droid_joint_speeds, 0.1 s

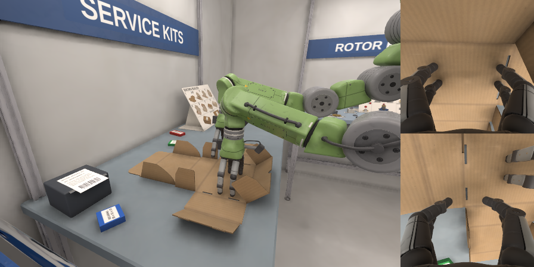R joints -7 17 41 48 139 130 50, 598 -115 911, 3 10 -99, -3 99 10, 55, tips 18 -35 147, 18 36 147, -18 74 147, -18 -74 146. L joints -20 3 49 52 133 130 64, 522 39 876, 1 0 -100, -2 100 0, 109, tips 19 62 147, 18 -63 146, -18 -59 146, -18 65 147. Torso joints 745. Base. Camera 400 555 1207, 39 -87 -31, -92 -40 -2

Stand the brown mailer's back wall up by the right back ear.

[0.01, 0.91, -0.61, -0.62, 0.18, -0.30, 0.15, 0.23, 0.000, -0.012, 0.004, 0.000, 0.013, -0.002, 0.000, 0.000, 0.000, 0.000, 0.000, 0.000, 0.00, 0.00, 0.00, 0.00, 0.00, 0.00, 0.00, 0.15, 0.000, 0.000, 0.000, 0.000, 0.000, 0.000, 0.000, 0.000, 0.000, 0.000, 0.000, 0.000, 0.000, 0.000, 0.000, 0.00]
